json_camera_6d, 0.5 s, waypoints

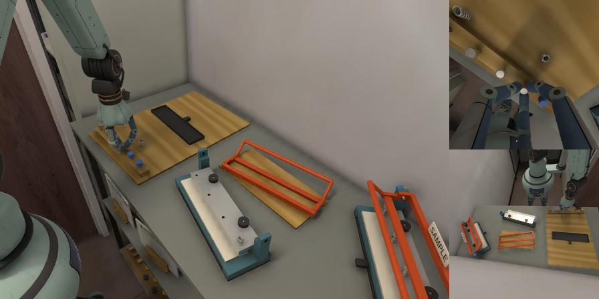R -307 -17 902, -3 78 63, 80 39 -45, 9, tips 0 -13 146, 11 6 146, -11 6 147. Base. Camera 614, 3 -78 -63
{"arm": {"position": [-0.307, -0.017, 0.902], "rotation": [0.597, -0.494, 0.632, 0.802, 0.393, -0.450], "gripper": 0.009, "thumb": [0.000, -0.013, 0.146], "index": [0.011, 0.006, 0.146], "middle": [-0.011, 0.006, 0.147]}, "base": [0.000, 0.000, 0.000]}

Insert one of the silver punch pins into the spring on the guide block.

{"arm": {"position": [-0.307, -0.026, 0.895], "rotation": [0.590, -0.497, 0.637, 0.807, 0.386, -0.446], "gripper": 0.000, "thumb": [0.000, -0.005, 0.142], "index": [-0.001, -0.001, 0.139], "middle": [0.001, -0.001, 0.139]}, "base": [0.000, 0.000, 0.000]}
